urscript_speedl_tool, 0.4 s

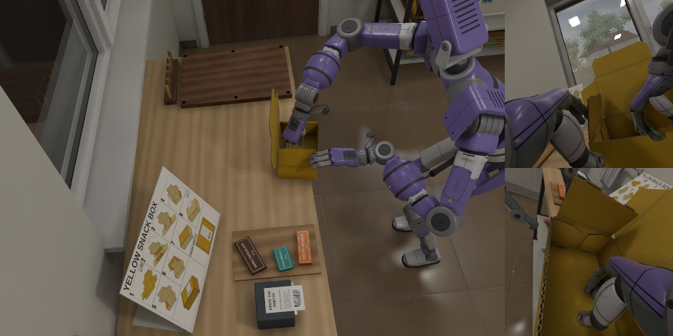R 67 1409 1154, 7 99 9, -62 11 -78, 30, tips 15 25 124, 21 71 126, 4 69 126, -13 70 122. L 138 1337 1024, -70 69 17, 71 65 27, 61, tips 15 -9 124, 21 -85 125, 4 -84 125, -12 -85 121. Base. Camera 1429, -6 80 60, 100 7 0

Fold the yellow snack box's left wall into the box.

speedl(in_tool([0.000, 0.000, 0.000, 0.00, 0.00, 0.00]), a=5) # right
rq_move(166) # right
set_thumb([0.000, 0.000, 0.000]) # right
set_index([-0.001, -0.003, -0.001]) # right
set_middle([0.002, -0.001, -0.003]) # right
set_ring([0.000, 0.000, 0.000]) # right
speedl(in_tool([0.017, 0.001, 0.008, -0.18, 0.15, 0.42]), a=5) # left
rq_move(94) # left
set_thumb([0.000, 0.000, 0.000]) # left
set_index([-0.001, 0.003, 0.001]) # left
set_middle([0.000, 0.000, 0.000]) # left
set_ring([0.000, 0.000, 0.000]) # left
set_base([0.000, 0.000, 0.000])
